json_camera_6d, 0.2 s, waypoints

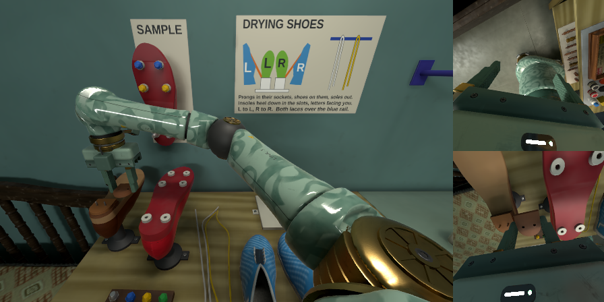R -277 97 465, 1 91 42, 100 -2 1, 46. L -254 548 112, 0 91 42, 57 -35 74, 110. Base. Head -55 25. Camera 1268, 0 -91 -42
{"right": {"position": [-0.277, 0.097, 0.465], "rotation": [-0.012, -0.418, 0.908, 1.000, -0.017, 0.005], "gripper": 0.046}, "left": {"position": [-0.254, 0.548, 0.112], "rotation": [-0.819, -0.242, 0.520, 0.574, -0.347, 0.742], "gripper": 0.110}, "base": [0.000, 0.000, 0.000], "head": [-0.959, 0.437]}

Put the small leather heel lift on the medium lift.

{"right": {"position": [-0.321, 0.112, 0.464], "rotation": [-0.007, -0.428, 0.904, 1.000, -0.006, 0.004], "gripper": 0.036}, "left": {"position": [-0.254, 0.548, 0.112], "rotation": [-0.819, -0.242, 0.520, 0.574, -0.348, 0.742], "gripper": 0.110}, "base": [0.000, 0.000, 0.000], "head": [-0.959, 0.437]}
